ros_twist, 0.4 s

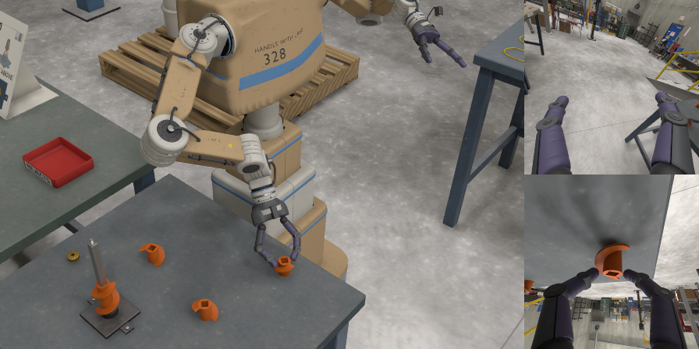R 407 -392 46, 59 -25 -77, 37 93 -1, 36, tips 0 -27 145, 0 25 146. L 421 295 298, 86 -42 -29, -31 -88 36, 126, tips 0 75 146, 0 -74 147. Base. Camera 1057 -1205 1162, -51 58 -63, 75 66 -1

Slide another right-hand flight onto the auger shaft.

right_twist: {linear: {x: -0.001, y: 0.000, z: -0.010}, angular: {x: 0.00, y: 0.00, z: 0.00}}
right_gripper: {position: 0.026}
right_thumb: {thumb_x: 0.000, thumb_y: 0.016, thumb_z: -0.001}
right_index: {index_x: 0.000, index_y: -0.014, index_z: -0.002}
left_twist: {linear: {x: 0.000, y: 0.000, z: 0.000}, angular: {x: 0.00, y: 0.00, z: 0.00}}
left_gripper: {position: 0.126}
left_thumb: {thumb_x: 0.000, thumb_y: 0.000, thumb_z: 0.000}
left_index: {index_x: 0.000, index_y: 0.000, index_z: 0.000}
cmd_vel: {linear: {x: 0.000, y: 0.000}, angular: {z: 0.000}}
